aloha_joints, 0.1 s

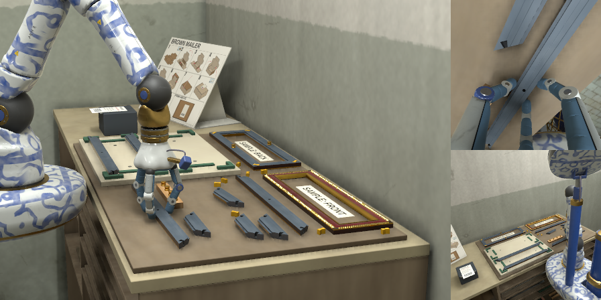R joints 27 21 -15 122 8 37 131, 347 -244 33, -1 -1 -100, -100 -3 1, 41, tips 0 -27 151, 25 16 150, -25 16 150. Torso joints 517. Base. Camera 27 -1766 554, 29 92 -25, 95 -30 0
[0.476, 0.370, -0.257, 2.134, 0.139, 0.654, 2.282, 0.29, 0.000, -0.027, 0.151, 0.025, 0.016, 0.150, -0.025, 0.016, 0.150, 0.517, 0.000, 0.000, 0.000]

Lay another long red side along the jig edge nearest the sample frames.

[0.476, 0.370, -0.257, 2.134, 0.139, 0.654, 2.282, 0.18, 0.000, -0.018, 0.150, 0.023, 0.011, 0.151, -0.023, 0.012, 0.151, 0.517, 0.000, 0.000, 0.000]
